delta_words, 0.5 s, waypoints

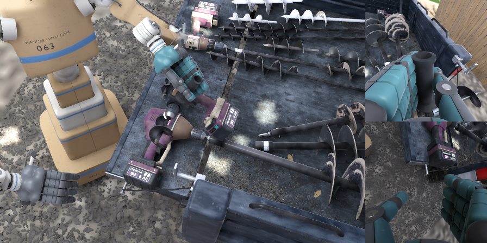R -410 1425 554, 72 67 20, 68 -60 -42, 77, tips 0 -55 181, 43 48 184, 14 48 184, -14 48 184, -43 48 184. L 57 1185 837, 62 40 -67, -60 -31 -74, 21, tips 0 23 194, 43 -24 197, 14 -24 197, -14 -24 197, -43 -24 197. Camera 1581, 2 86 51, 100 -2 0

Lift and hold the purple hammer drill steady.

R right 24 up 28 away 20 tipaway 18 cw 8 tipright 9 close 4t500504500i500500500m500500500r500500500l500500500 L left 32 up 14 near 39 tipright 2 close 14t500409443i500559476m500560476r500559476l500559476
